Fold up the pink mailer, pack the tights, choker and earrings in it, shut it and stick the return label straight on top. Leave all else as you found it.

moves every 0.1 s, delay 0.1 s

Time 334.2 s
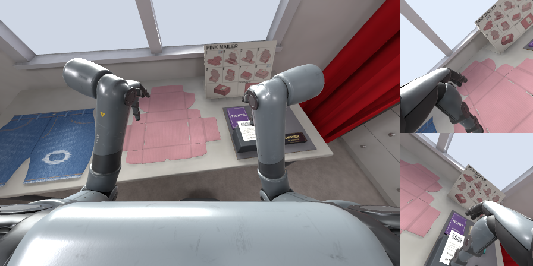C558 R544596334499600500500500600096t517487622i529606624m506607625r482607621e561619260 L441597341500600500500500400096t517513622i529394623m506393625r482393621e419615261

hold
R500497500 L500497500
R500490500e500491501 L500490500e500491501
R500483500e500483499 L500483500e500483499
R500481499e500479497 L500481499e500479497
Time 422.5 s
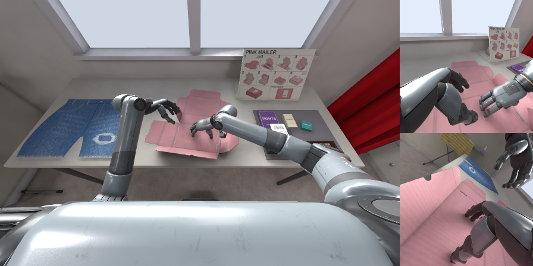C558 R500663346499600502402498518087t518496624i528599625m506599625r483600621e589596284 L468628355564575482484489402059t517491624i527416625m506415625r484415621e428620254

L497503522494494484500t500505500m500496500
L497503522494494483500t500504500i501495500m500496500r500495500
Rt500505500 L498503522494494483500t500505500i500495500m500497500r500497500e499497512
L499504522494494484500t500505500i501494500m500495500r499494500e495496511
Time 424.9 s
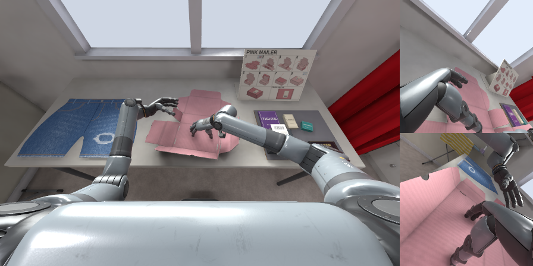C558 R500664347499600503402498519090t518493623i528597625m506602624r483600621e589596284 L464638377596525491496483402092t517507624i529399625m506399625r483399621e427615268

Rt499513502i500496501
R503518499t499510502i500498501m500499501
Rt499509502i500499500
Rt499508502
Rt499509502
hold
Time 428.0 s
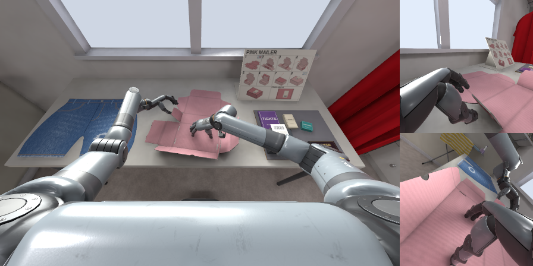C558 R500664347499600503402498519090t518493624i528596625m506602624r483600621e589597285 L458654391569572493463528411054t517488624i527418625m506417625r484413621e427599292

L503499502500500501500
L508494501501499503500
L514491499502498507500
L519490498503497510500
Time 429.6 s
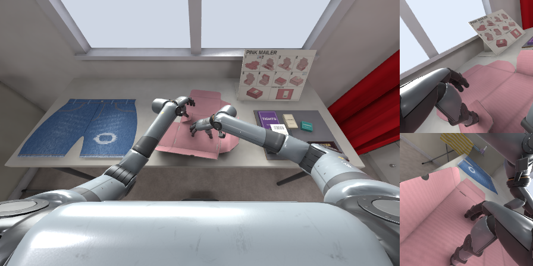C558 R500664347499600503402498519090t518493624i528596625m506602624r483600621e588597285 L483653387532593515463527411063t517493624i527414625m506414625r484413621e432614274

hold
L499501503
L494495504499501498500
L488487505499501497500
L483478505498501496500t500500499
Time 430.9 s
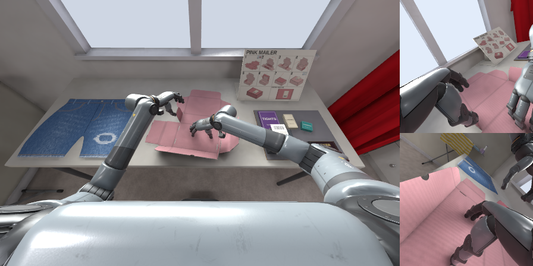C558 R500664347499600503402498519090t518493624i528596625m506602624r483600621e589597285 L469632369537592516460531414062t517492623i527414625m506414625r484414621e416616257

L495503446503502501500
L495502446503503501500e493496442
L495502446502503502500
L495502446502502502500
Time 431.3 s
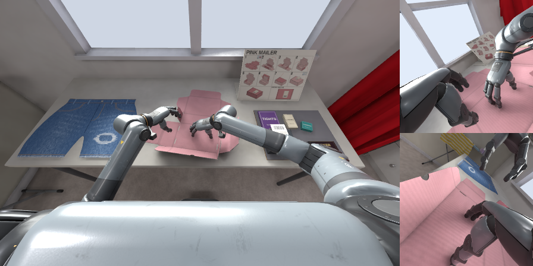C558 R500664347499600503402498519090t518493624i528596625m506602624r483600621e589597285 L466632344535591520457535417062t517492623i527414625m506414625r484414621e411616232

L495504446502502501500
L495509453502502501500
L495516462502502501500e484469460
L498526480e483477481
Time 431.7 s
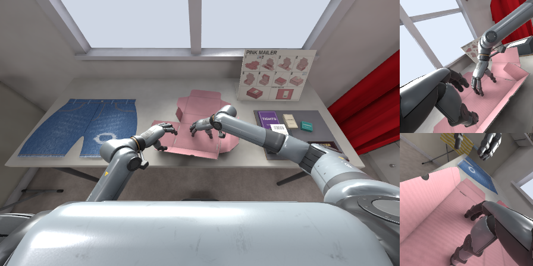C558 R500664347499600503402498519090t518493624i528596625m506602624r483600621e589597285 L464633320534591523454537420062t517492623i527414625m506414625r484414621e409607207

L499533496499501500500e493493498
L500535503e499502504
L500534506e501505506
L501526511e502508511
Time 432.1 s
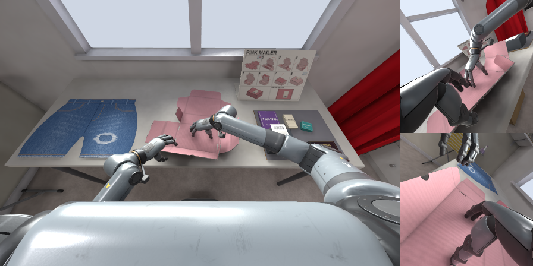C558 R500664347499600503402498519090t518493624i528596625m506602624r483600621e589597284 L463645315534591523452538421062t517492623i527414625m506414625r484414621e405602202

L502517516
L502511517
L502507515
L501504509
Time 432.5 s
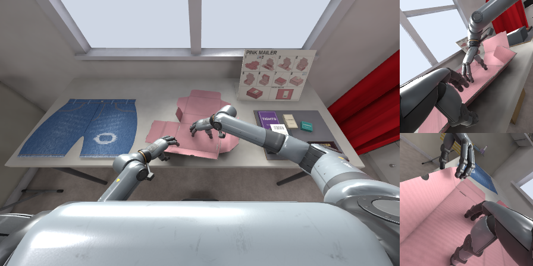C558 R500664347499600503402498519090t518493624i528596625m506602624r483600621e589597285 L464654320534591523452537421062t517492623i527414625m506414625r484414621e406605208

hold
L500501502
hold
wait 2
L501497507
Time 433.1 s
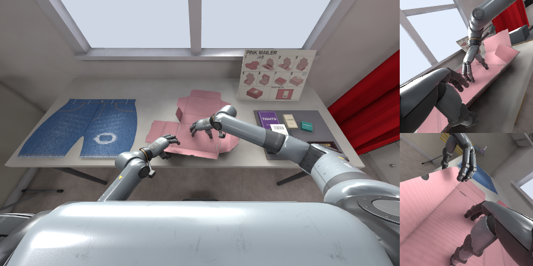C558 R500664347499600503402498519090t518493624i528596625m506602624r483600621e589597285 L464654321533591523452537421062t517492623i527414625m506414625r484414621e406607210

L501493513
L502489517
L503487519
L503487521
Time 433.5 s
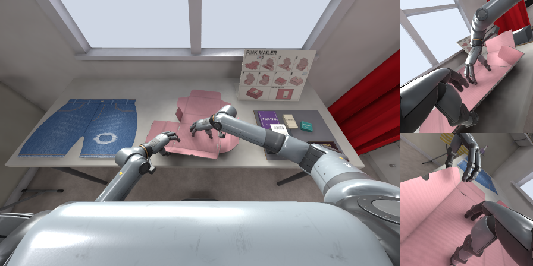C558 R500664347499600503402498519090t518493624i528596625m506602624r483600621e589597285 L465651325534591523452537420063t517493623i527414625m506414625r484414621e406608213

L503490521
L502493520t500499501
L502496518
L501498511
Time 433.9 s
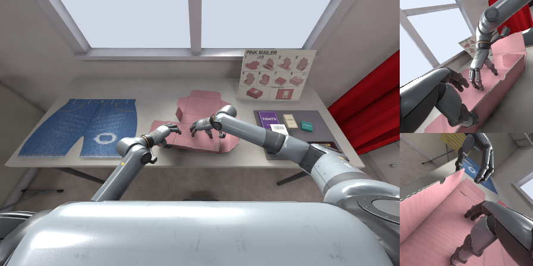C558 R500664347499600503402498519090t518493624i528596625m506602624r483600621e589597285 L466646333533591523452537420064t517495623i527414625m506414625r484414621e407611221

L500500505t500497500
Lt500496500
hold
Lt500496500
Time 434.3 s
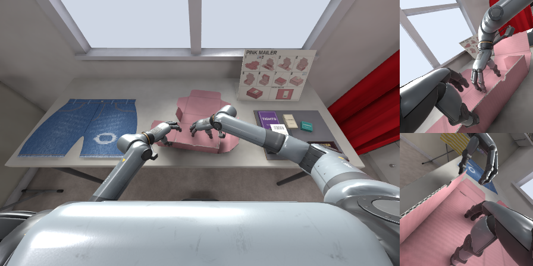C558 R500664347499600503402498519090t518493624i528596625m506602624r483600621e589597285 L466645335533591523452537420065t517495624i527414625m506414625r484414621e407612223

Lt500495500
hold
hold
hold
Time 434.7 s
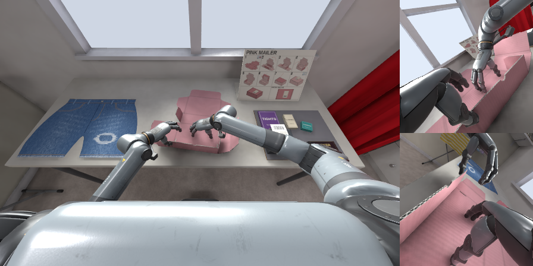C558 R500664347499600503402498519090t518493624i528596625m506602624r483600621e589597285 L466645335533591523452537420063t517493624i527414625m506414625r484414621e407612223

L498505496
L495508490
L492510485t499497500
L489512483
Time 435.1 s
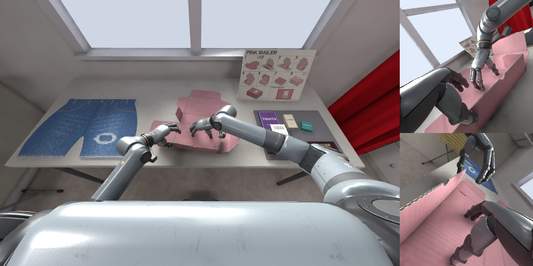C558 R500664347499600503402498519090t518493624i528596625m506602624r483600621e588597285 L465647333533591523452537420061t517491624i527414625m506414625r484414621e406611220

L484513488t499500500
L480512495t500502500e487488492
L477512500t500503500
L476511504
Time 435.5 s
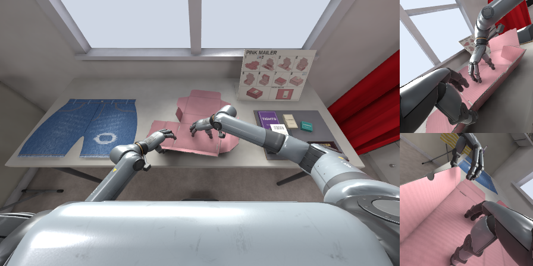C558 R500664347499600503402498519090t518493624i528596625m506602624r483600621e589597285 L459651327533591523452538421060t516490624i527414625m506414625r484414621e402605214

L479509506
L483506505
L490504504
hold
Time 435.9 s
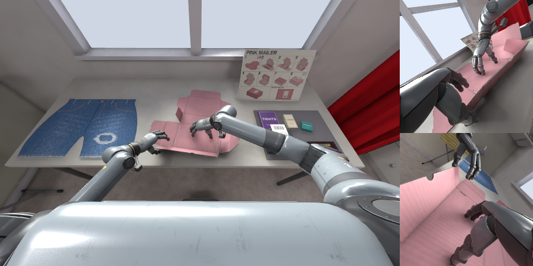C558 R500664347499600503402498519090t518493624i528596625m506602624r483600621e589597285 L450655328534591523452537421062t516492624i527414625m506414625r484414621e394600216

hold
hold
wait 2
L501501501
hold
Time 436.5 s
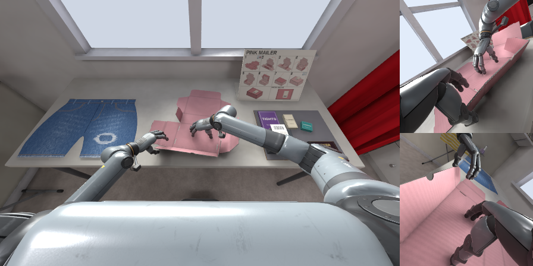C558 R500664347499600503402498519090t518493624i528596625m506602624r483600621e589597285 L449655328533591523452537420062t516492624i527414625m506414625r484414621e394600216

hold
hold
L499498509i500499500r500502500
L498495517t501494500i500503500m500502500r500503500
L501492522498500501500t500499500i500501500r500502500
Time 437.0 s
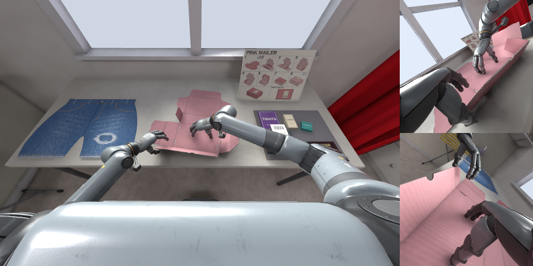C558 R500664347499600503402498519090t518493624i528596625m506602624r483600621e589597285 L449654329533591523452537421062t516492624i527413625m506414625r484414621e394600217

L505491524496500501500t500498500m500501500r500504500
L509491525494501500500t501488499i500505500m500503499r500503500
L512493523492501500500t501481498i499509499m500505499
L516495519491500500500t502474496i499513499m500507499
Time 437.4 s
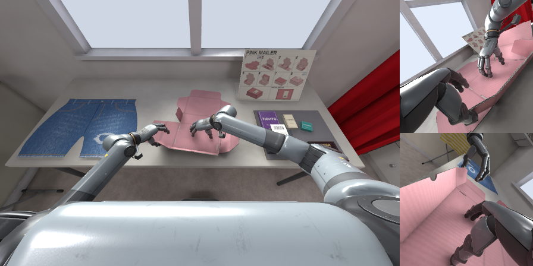C558 R500664347499600503402498519090t518493624i528596625m506602624r483600621e589597285 L451650337533593518451533419057t517489624i527416625m506416625r484418621e394603227

L519497514490500501500t501480496i499510499
L521499509489499502500t501482495i499512498m500509499r500501500
L521500506490497503500t499512503i500499501m500501501r500503500
L520503502490496505500t499516504m500500501r500505500
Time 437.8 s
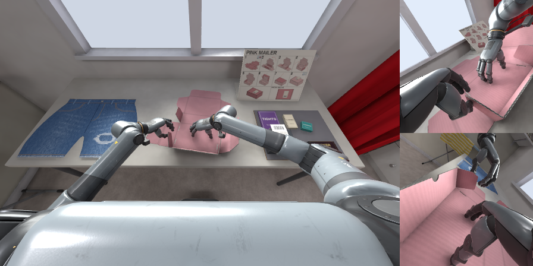C558 R500664347499600503402498519090t518493624i528596625m506602624r483600621e589597285 L459648342531595504451519415021t518464620i526430624m506424624r484419621e398607238

L520505499491496507500t499514503i500497501m500501501r500502500
L520507497492495508500t500504500m500505500r500505500
L519509494493494509500t501497500i500504500r500505500
L518512491494494510500m500505500r500505500
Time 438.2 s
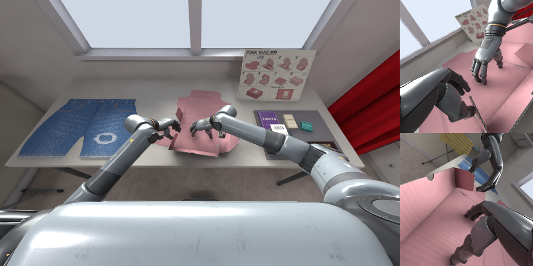C558 R500664347499600503402498519090t518493624i528596625m506602624r483600621e589597285 L467649341522597493456503410034t516478623i526428625m506426624r485423621e404612244

L518514490495494510500t501493499i500503499m500501500r501507500
L516514490497494509500t502483496i499509498m500504499
L512512492498496506500t503474492i499515496m500507498
L506508496499498503500m500507498
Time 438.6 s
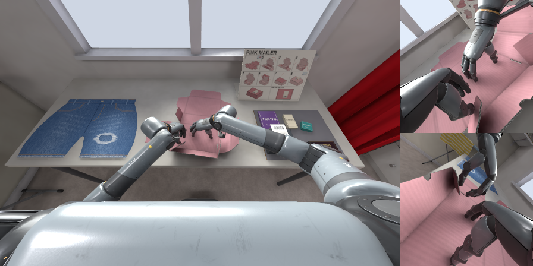C558 R500664347499600503402498519090t518493624i528596625m506602624r483600621e589597285 L474654336509599488466491406021t517470622i525434624m506431624r485431621e411616245

Lt499514504i501493502m500499501
Lt498521506
Lt498520505
Lt499512502
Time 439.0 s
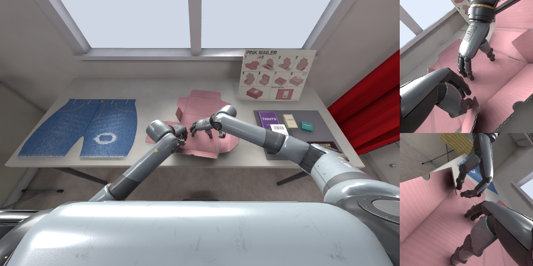C558 R500664347499600503402498519090t518493624i528596625m506602624r483600621e589597285 L476656334507599487468490406016t517466622i525435624m506434624r486432621e413616245

hold
Lt500505501
hold
Lt500502500
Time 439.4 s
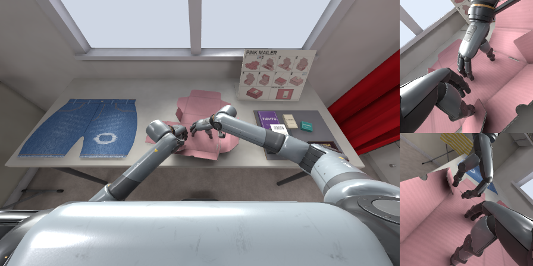C558 R500664347499600503402498519090t518493624i528596625m506602624r483600621e589597285 L476656334507599487468490406028t516477624i525432625m506432624r486432621e413616245

Lt501500500
L499502502t501499500
Lt501498500
hold
Lt500498500
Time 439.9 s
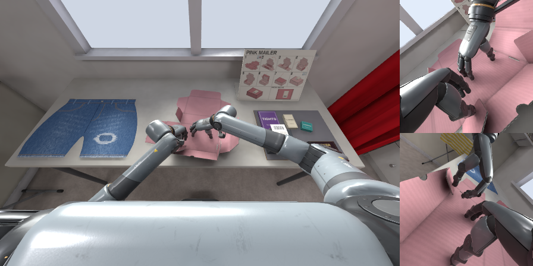C558 R500664347499600503402498519090t518493624i528596625m506602624r483600621e589597285 L475656334507599487468490406028t517477624i525432625m506432624r486432621e412616245

hold
Lt500498499
hold
hold
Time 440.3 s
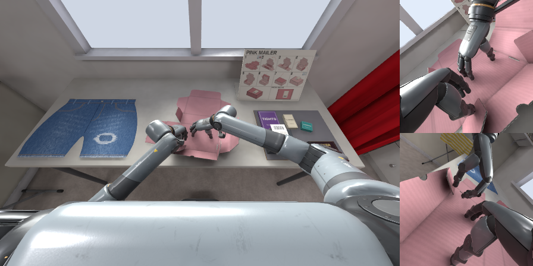C558 R500664347499600503402498519090t518493624i528596625m506602624r483600621e589597285 L475656334507599487468490406026t517475624i525432625m506432624r486432621e412616245

hold
L496495506500501499500t500502500i500498500m500498500r500498500
L493488511501503497500t500504500i500497500m500496500r500496500
L490483514502504495500t500505500i500496500
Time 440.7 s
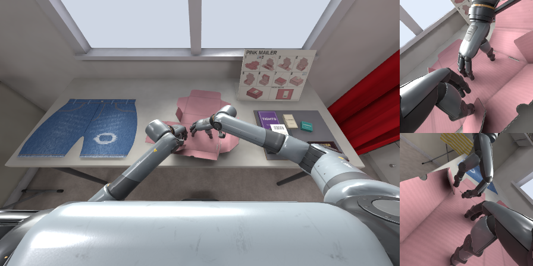C558 R500664347499600503402498519090t517493624i528596625m506602624r483600621e588597285 L475655335507599488467490406025t517474623i525432625m506432624r486432621e412616245

L489480514502505495500t500505500
L491476513501504496500t500505500i500496500m500496500r500496500
L496472512501502497500t500503500m500497500r500497500
L499469510500501498500t500504500i500495500m500495500r500495500
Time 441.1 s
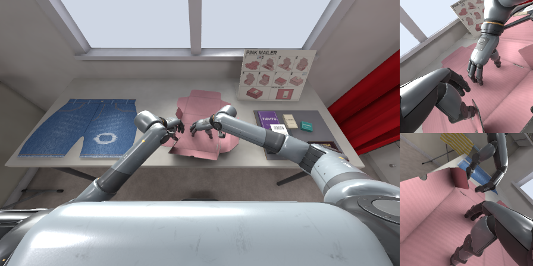C558 R500664347499600503402498519090t518493624i528596625m506602624r483600621e589597285 L471646340513599490461496408035t517480623i526428625m506428624r485428621e407613248

L500468509t500502500i500497500m500497500r500497500
L498474510499499498500t500505501i500495500m500495500r500495500
L495482511498498496500t500502501i500498500m500498500r500498500
L491491513497498494500t500505500i500495500m500495500r500495500
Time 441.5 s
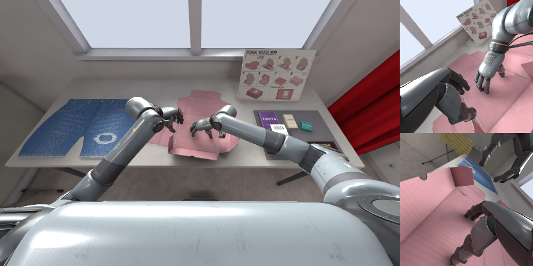C558 R500664347499600503402498519090t518493624i528596625m506602624r483600621e588597285 L470632343516598490460497408044t517483623i526423625m506423624r485423621e406612254

L489497515496497493500t500502500i500498500m500498500r500498500
L488500515496496492500t500506500i501495500m500495500r499494500
L488502516496496492500t500502500i500498500m500498500r500498500
L487503516496496492500t500506500i501494500m500494500r499494500
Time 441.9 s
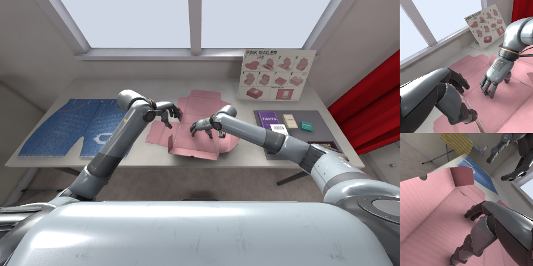C558 R500664347499600503402498519090t518493624i528596625m506602624r483600621e589597285 L466629348526595486464496407053t516488624i527419625m506418624r484418621e406611256

L487503516496496491500t500502500i500498500m500498500r500498500
L487502516496496491500t500506500i501494500m500494500r499494500
L487502516496496492500t500503500i500498500m500498500r500498500
L487503516496496492500t500506500i501494500m500494500r499494500
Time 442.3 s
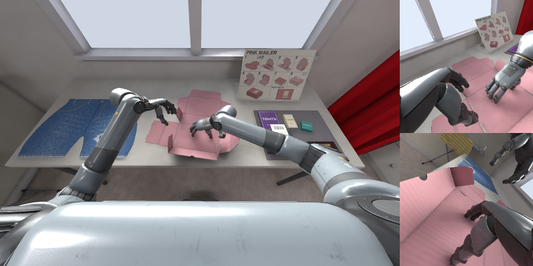C558 R500664347499600503402498519090t518493624i528596625m506602624r483600621e589597285 L461629354540590482469495405062t516493624i527414625m506414625r484413621e406611258

L488503515496496492500t500503500i500497500m500497500r500498500
L490503513497497493500t500505500i500495500m500495500r500495500
L491502511498497494500
L495502507
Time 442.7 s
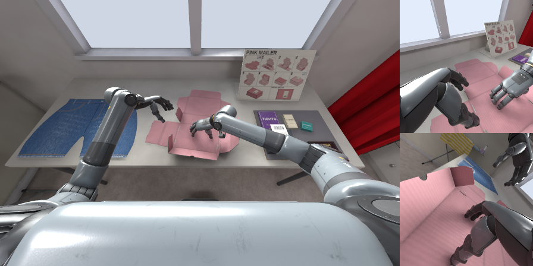C558 R500664347499600503402498519090t518493624i528596625m506602624r483600621e589597285 L456629359551584480473494404073t516498624i528408625m506408625r483409621e407610260

L499502504
L501502503499500500500
hold
L500502502
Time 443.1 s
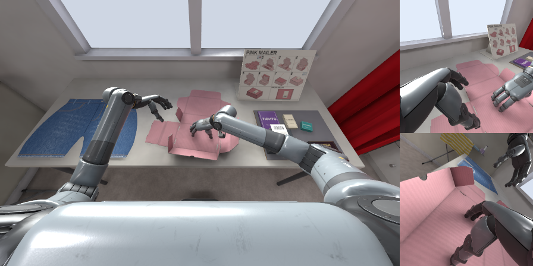C558 R500664347499600503402498519090t518493624i528596625m506602624r483600621e589597285 L455629360554582480474493404077t516500624i528406625m506406625r483406621e407610261

Lt500505499i501494498m500497499
Lt500517496i502481493m500487496r499493498
Lt500529489i503472487m500475491r498481494
Lt501528486i503473485m500469486r497470487
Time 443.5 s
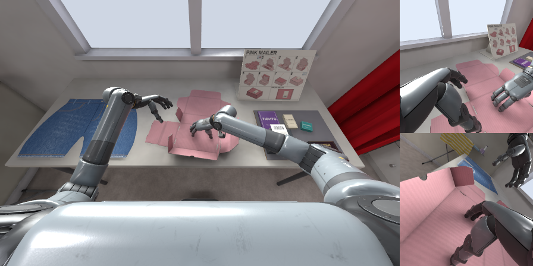C558 R500664347499600503402498519090t518493624i528596625m506602624r483600621e589597285 L455629360554582480474493404096t516511622i529394621m506398622r483402620e407610261

Lt501520486i502482488m500479489r497472485
Lm500487491
Lr499492494
Lm500497498
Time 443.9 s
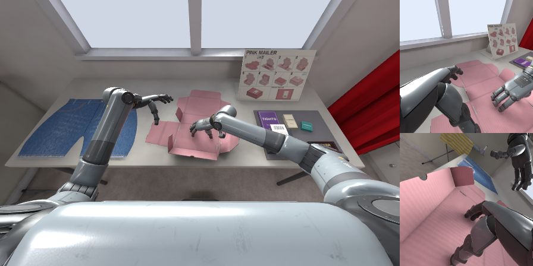C558 R500664347499600503402498519090t518493624i528596625m506602624r483600621e589597285 L455629360554582480474493404096t517536607i532371607m506371609r480371605e407610261

L501502504499500499500
L508503509497498493500
L516503516493496486500
L523502521491495480500
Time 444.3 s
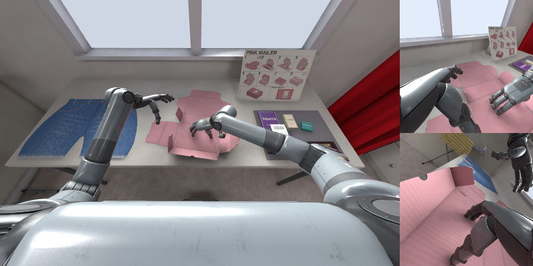C558 R500664347499600503402498519090t517493624i528596625m506602624r483600621e589597285 L458629362560577478476492403096t517537606i532371606m506369607r479369604e409611262

L527502524490495476500
L529504525489494475500
L529506524488494475500
L524516521490494479500
